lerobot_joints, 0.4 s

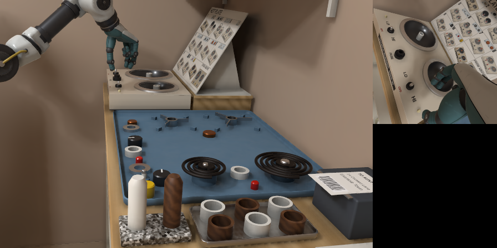R joints 34 5 95 11 -91 -6, 579 -239 144, 1 1 -100, 99 15 2, 52, tips 15 13 124, 23 80 125, 6 81 126, -10 40 66, -22 39 59. Torso joints 423. Base. Camera -125 -1248 369, 67 67 -32, 72 -69 6
{"j1.pos": 33.5, "j2.pos": 5.0, "j3.pos": 95.2, "j4.pos": 10.5, "j5.pos": -90.9, "j6.pos": -5.9, "grip.pos": 54, "thumb_x.pos": 14.9, "thumb_y.pos": 13.4, "thumb_z.pos": 124.3, "index_x.pos": 23.5, "index_y.pos": 80.3, "index_z.pos": 125.4, "middle_x.pos": 6.0, "middle_y.pos": 80.5, "middle_z.pos": 125.7, "ring_x.pos": -9.8, "ring_y.pos": 40.3, "ring_z.pos": 66.1, "little_x.pos": -21.7, "little_y.pos": 39.5, "little_z.pos": 59.3, "t1.pos": 422.9, "forward.pos": 0.0, "left.pos": 0.0, "turn_left.pos": 0.0}

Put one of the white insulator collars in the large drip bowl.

{"j1.pos": 33.5, "j2.pos": 5.0, "j3.pos": 95.2, "j4.pos": 10.6, "j5.pos": -90.9, "j6.pos": -5.9, "grip.pos": 54, "thumb_x.pos": 14.9, "thumb_y.pos": 13.5, "thumb_z.pos": 124.3, "index_x.pos": 23.5, "index_y.pos": 80.3, "index_z.pos": 125.4, "middle_x.pos": 6.0, "middle_y.pos": 80.6, "middle_z.pos": 125.7, "ring_x.pos": -9.8, "ring_y.pos": 40.5, "ring_z.pos": 65.6, "little_x.pos": -21.5, "little_y.pos": 39.5, "little_z.pos": 59.4, "t1.pos": 422.9, "forward.pos": -9.3, "left.pos": 13.4, "turn_left.pos": -0.9}
